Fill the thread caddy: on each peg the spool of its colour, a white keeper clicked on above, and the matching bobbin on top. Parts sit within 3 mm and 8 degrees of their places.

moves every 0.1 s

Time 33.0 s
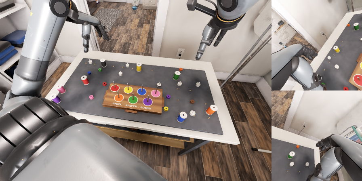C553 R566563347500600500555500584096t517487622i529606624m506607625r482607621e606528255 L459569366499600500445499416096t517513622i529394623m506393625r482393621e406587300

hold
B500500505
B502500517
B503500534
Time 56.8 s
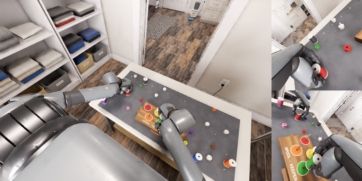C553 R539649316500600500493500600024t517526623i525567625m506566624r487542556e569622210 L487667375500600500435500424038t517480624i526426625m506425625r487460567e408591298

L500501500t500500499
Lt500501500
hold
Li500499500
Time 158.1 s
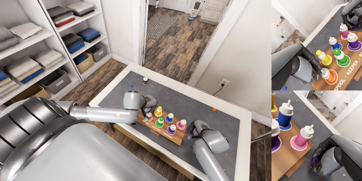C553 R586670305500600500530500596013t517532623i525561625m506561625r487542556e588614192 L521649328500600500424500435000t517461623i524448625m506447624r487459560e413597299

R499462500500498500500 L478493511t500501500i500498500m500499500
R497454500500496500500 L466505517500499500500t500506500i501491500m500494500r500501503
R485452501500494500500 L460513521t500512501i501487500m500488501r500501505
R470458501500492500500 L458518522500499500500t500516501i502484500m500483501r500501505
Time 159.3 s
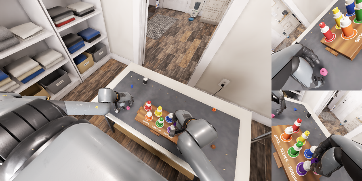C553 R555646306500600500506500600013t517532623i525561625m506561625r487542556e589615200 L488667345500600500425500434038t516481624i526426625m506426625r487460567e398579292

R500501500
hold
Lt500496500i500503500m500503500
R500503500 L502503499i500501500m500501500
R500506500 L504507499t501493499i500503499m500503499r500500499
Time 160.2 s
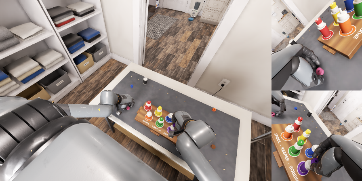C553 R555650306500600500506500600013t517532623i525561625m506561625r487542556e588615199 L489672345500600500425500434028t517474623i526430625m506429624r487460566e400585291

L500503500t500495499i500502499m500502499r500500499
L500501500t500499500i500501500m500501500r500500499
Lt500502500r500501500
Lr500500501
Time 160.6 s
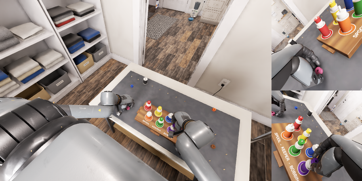C553 R555650306500600500506500600013t517532623i525561625m506561625r487542556e588615199 L489673345500600500425500434025t517472623i526431624m506431624r487460566e400585291

R500501499t500507498i500496499m500496498r500501500 Lt500499500i500501500m500502500
R500504499t500503500i500498500m500498500 L500500500500499500500t500496500i500504500m500505500
R501507499t500499500i500501500m500501500r500499500 L500500500500497500500
R501506500t500499500i500501500m500501500r500499500 Li500504500m500505500
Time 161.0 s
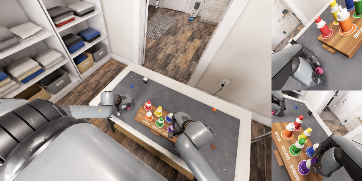C553 R555652306500600500506500600015t516530624i525562625m506562625r486542556e588615198 L489673345500600500426500432021t517471623i525434624m506434624r487460567e400586290

R500504500t500498500i500502500m500502500 Lt500497500i500504500m500505500
R500502500t500498500i500502500m500502500 Li500504500m500505500
Rt500494500i501507500m500507500r500500502 Lt500497500i500504500m500505500
Rt500491500i501510500m500510500r500499505 Lt500501500i500499500m500501500
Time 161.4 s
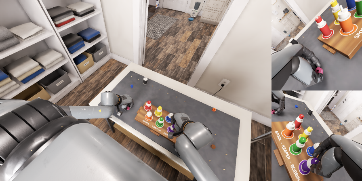C553 R555653306500600500506500600021t516528624i525565625m506565625r487542557e587615198 L489673345500600500427500432015t517470623i525437625m506439625r487460567e400586290

Rt500493500r500499505 Lt500496499i500501500m500501499r500500499
Rr500499506 Lt501491498i500502499m500502498r500500497
Rm500501499r500500506 Li500503499m500503498
R500498500 L500498500t501494499r500500497
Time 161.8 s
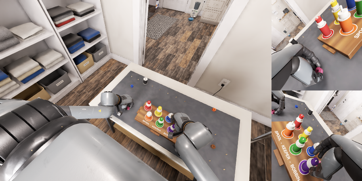C553 R555653306500600500506500600036t516521624i526573625m506573625r487540564e587615198 L489673345500600500427500432014t517468623i525437624m506439624r487460565e400586290

R501489500t500499500m500501500 L500489499i500504499m500504499r500500497
R504480502m500501500r500500501 L501479499t500494498r500500497
R518481508500502500500 L504468498500501500500r500500497
R534486515500503500500 L510460497500502500500t500493498r500500497e494472515
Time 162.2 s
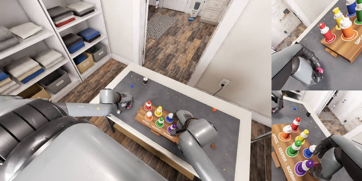C553 R559647307500600500507500600037t516520624i526573625m506574625r487541566e590614200 L490664345500600500427500432014t517469623i525438624m506439624r487460561e398580292

R544495519500503500500 L524463492500503500500
R549502521500504500500 L537470488500504500500t501492498i500504499m500504498r500499497
R549507521500505500500 L543477484500504500500t501491498m500505498
R548509521500505500500e513490511 L545481482500505500500i500505499
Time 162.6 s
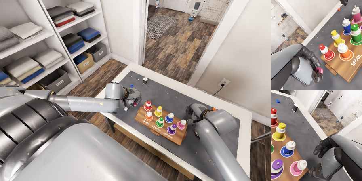C553 R576646315500600500512501599037t516520624i526573625m506574625r487541567e595611205 L501652340500600500424500435014t517469623i525438624m506440624r487459558e401579298

R547510520501505500500 L546483482500505500500r500499499
R547510520501505499500 L547485482500505500500
R548513520500505499500 L548487482500505500500r500499499
R548513521500504500500 L548489482500505500500
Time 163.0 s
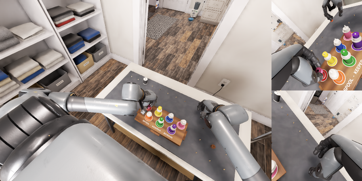C553 R599652325500600500520500598037t516520624i526573625m506574625r487541567e599607212 L524644332500600500419500442013t517469623i525438624m506440624r486458557e414592305

R547515520500504500500 L549490482500505500500
R546515520501505499500 L548492481500505500500e545520516
R545516520501505499500 L548493481500505500500
R544517519500504500500 L548495481500504500500
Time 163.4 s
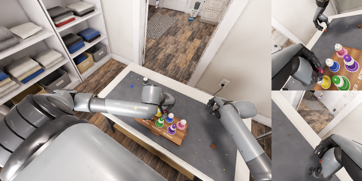C553 R620658334500600500527500596037t516520624i526573625m506574625r487541567e601603222 L545641324499600501415500448013t517469623i525438624m506440624r486457556e434601312

R540517517500503500500 L548497481499504499500
R534517514501503499500 L546500482500504499500
R522516510 L541505484500504499500
R511513506500501499500 L534510486500503500500
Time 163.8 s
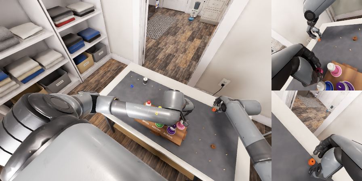C553 R634665341499600500531500595037t516520624i526573625m506574625r487541567e600599234 L564641316500600500412500453013t517469623i525438624m506440624r486457556e453607313

R504507502 L522513490500502500500
L510513495500501499500
L503509498
hold
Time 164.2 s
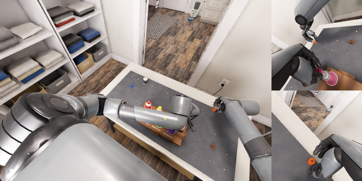C553 R635667341500600500531500595037t516520624i526573625m506574625r487541567e599599236 L571646313499600500411499455013t517469623i525438624m506440624r486457556e459608311

hold
hold
R501504503500495500500t500501500i500498500m500498500 L499502501
R502507505500490500500t501505499i500496499r500500499 L499504501e498498502
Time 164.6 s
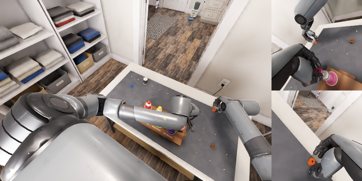C553 R636668342500600500526500596036t516520624i526573625m506573625r487541567e599598237 L571647314500600500411500455013t517469623i525438624m506440624r486457556e459608311

R501511505500488500500t500503500r500499500 L499506501
R500513502500488500500t500502500 L499505501
R500511500500487500500t500504500i500497500m500498500r500500499 L500505500
R500507500500488500500t500499500i500501500m500499500r500501500 L500505499
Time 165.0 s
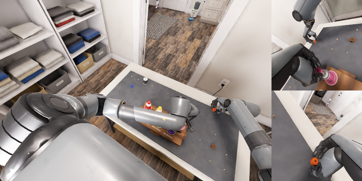C553 R636673343500600500508500600029t517525623i526569624m506571625r487540566e598594243 L571649314500600500411500455013t517469623i525438624m506440624r486457556e459608311

R500503500500493500500t500504499i500499500m500498499
Rt500499500i500501500m500498500r500500501 L499504499
Rt500503500i500499500
Rt501506499i500497499m500497499r500500498
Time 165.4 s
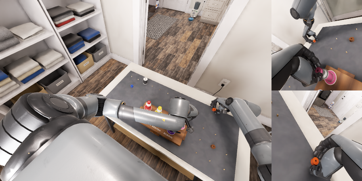C553 R636674343500600500504500600027t517525623i526569624m506569624r487540567e598593246 L571650314500600500411500455013t517469623i525438624m506440624r486457556e459608311

Rt500500501i500499500m500499500r500500501 L500500500t501493498i500503499m500503499
R500500500500501500500t500503501i500497501m500496501r500500501 L500504500t500497500i500501500m500501500
R500500500500502500500i500498501m500497501r500500501 L501507500t500501500i500499500m500499500
R499500500500502500500t500504500i500496500m500495500 L501507500t500501500i500499500m500499500
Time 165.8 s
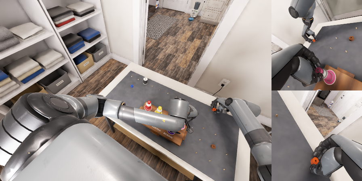C553 R636674343500600500506500600021t517528624i525566625m506565625r487540567e598593245 L571652314500600500411500455016t517470624i525437625m506439625r486457556e459609311

Rt500506500i499494500m500494500 Lt500502500i500498500m500498500
Rt500506500 L500501500t500502500i500497500m500497500
Rt500506500i500495500m500495500 Lt500506500i501494500m500493500r500501502
Rt501504498i500499499m500499499 Lt500509500i501491500m500490500r500501505
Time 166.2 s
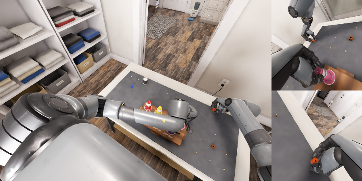C553 R636673343500600500507500600014t516530625i525562625m506561625r487540567e598594245 L571652314500600500411500455024t517474624i525433625m506434625r487458557e459609311

Rt501508497i500497499m500497498r500500499 Lt500507500r500501505
Rt502512496i500496498m500496497r500500497 L500500500r500501505
Rt501513497i500494499m500495498 Lr500501505
R500494500t501512497i500494498r500500497 L499494500t500501500i500499500m500498500r500501505
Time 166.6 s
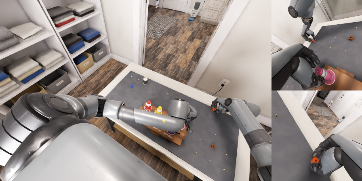C553 R636673343500600500507500600013t517532624i525562625m506561624r487541564e598594245 L571652314500600500411500455036t516479624i526427625m506427625r487460564e459609310

R500483500t501511497r500500497 L499484501
R493474499r500500497 L492479509500499500500
R479469496500499500500r500500497 L480483521500497500500
R465471494 L469490532500496500500
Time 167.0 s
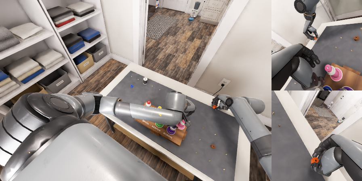C553 R629662342500600500506500600013t517532624i525562625m506561625r487541560e602595236 L565645320500600500412500452037t516480624i526426625m506426625r487460566e454607313

R454476494500498500500r500501497e506509472 L463497537500495500500
R448482494 L462501539500495500500
R448486493500498501500 L464504539500495500500e467485504
R448488493500498501500r500501498 L464506538500495501500
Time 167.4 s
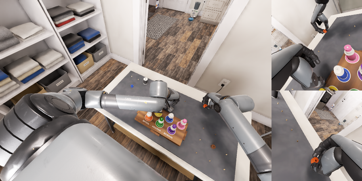C553 R608655339500600500503500600013t517532624i525562625m506561625r487542558e603600226 L549646336500600500416500446037t516480624i526426625m506426625r487460566e440602314

R448489493500498501500 L464508538500494501500
R446490493500498501500 L464508538500494500500
R445490493500497500500 L463509539500494500500
R446491493 L463510538500494500500
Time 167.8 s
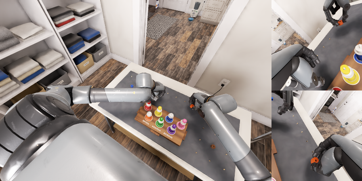C553 R585650336500600501500499600013t517532624i525562625m506561625r486542557e599605222 L533649353500600500421500439037t516480624i526426625m506426625r487460566e428596314

R446492493500498500500 L463511538500494500500
R447493493500498500500 L464511538501494500500
R447494492499497501500 L464511538501494500500
R446494492 L464511537500495500500
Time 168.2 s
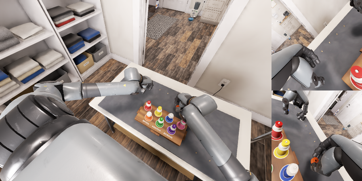C553 R562647332500600500497500600013t517532624i525562625m506561625r486542557e592610223 L518654369500600500426500432037t516480624i526426625m506426625r487460566e421591313

R446494493500498500500 L463512537500495500500e491487503
R446496493500498500500 L464513538501495500500e494489504
R446497492500498500500 L464514538501495500500
R449498492500498500500e481505510 L466514535500495500500
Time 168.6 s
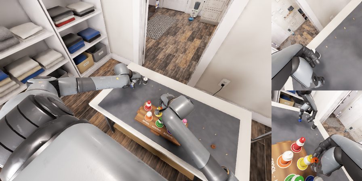C553 R541646329500600500495500600013t517532624i525562625m506561625r486542557e583614226 L504659383500600500431500428037t516480624i526426625m506426625r487460566e418586314

R454498494 L470513531500496500500
R463501495500499500500 L477513524501497501500
R475506496 L486513515501498501500
R487506498500499501500 L494510506
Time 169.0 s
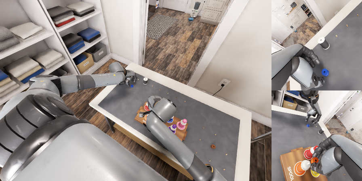C553 R524647327500600500493500600013t517532624i525562625m506561625r486542557e577616229 L493666394500600500434500425037t516480624i526426625m506426625r487460566e419585315

R495502499 L498505501500499500500
L500501500
hold
hold
